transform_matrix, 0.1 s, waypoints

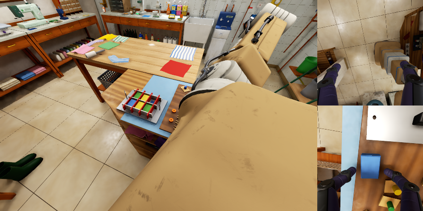R -32 -761 58, 1 1 -100, -26 96 0, 61, tips 0 -39 146, 0 38 147. L 330 335 340, 0 0 -100, 0 -100 0, 126, tips 0 75 146, 0 -74 147. Base. Head -60 50. Camera 53 -69 567, 32 -55 -77, -87 -50 0
right matrix: -0.965 -0.263 0.009 -0.032 -0.263 0.965 0.007 -0.761 -0.010 0.004 -1.000 0.058; gripper: 0.061; thumb: 0.000 -0.039 0.146; index: 0.000 0.038 0.147
left matrix: 1.000 0.001 -0.002 0.330 0.001 -1.000 0.000 0.335 -0.002 0.000 -1.000 0.340; gripper: 0.126; thumb: 0.000 0.075 0.146; index: 0.000 -0.074 0.147
base: 0.000 0.000 0.000
head: -1.045 0.874

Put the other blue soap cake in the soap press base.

right matrix: -0.965 -0.263 0.008 -0.031 -0.263 0.965 0.004 -0.762 -0.009 0.002 -1.000 0.040; thumb: 0.000 -0.040 0.146; index: 0.000 0.039 0.147
left matrix: 1.000 0.001 -0.001 0.330 0.001 -1.000 -0.001 0.335 -0.001 0.001 -1.000 0.340
head: -1.030 0.873
